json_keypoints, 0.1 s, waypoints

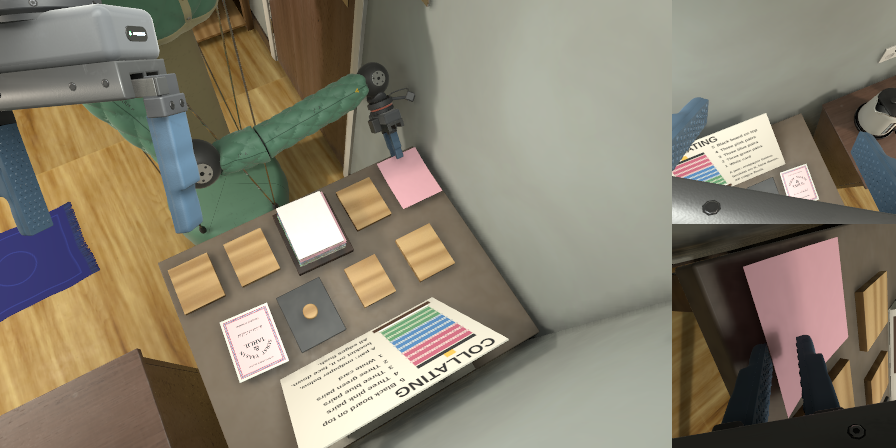R 583 350 838, 77 -16 -62, 61 -13 78, 20. L 760 -239 1591, 62 -38 -69, -67 -71 -21, 110. Base. Camera 946 -195 1859, -28 25 -93, 64 77 2
{"right": {"points": [490.8, 369.6, 912.4, 570.3, 352.5, 822.0, 594.9, 347.2, 853.6]}, "left": {"points": [685.3, -193.3, 1673.6, 716.3, -284.9, 1577.3, 803.4, -192.5, 1605.1]}, "base": [0.0, 0.0, 0.000]}

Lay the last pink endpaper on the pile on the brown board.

{"right": {"points": [490.9, 369.7, 912.0, 576.5, 351.1, 829.4, 588.9, 348.4, 845.4]}, "left": {"points": [686.8, -192.8, 1673.8, 716.8, -284.9, 1577.7, 804.1, -192.3, 1604.1]}, "base": [-0.1, 0.1, 0.000]}
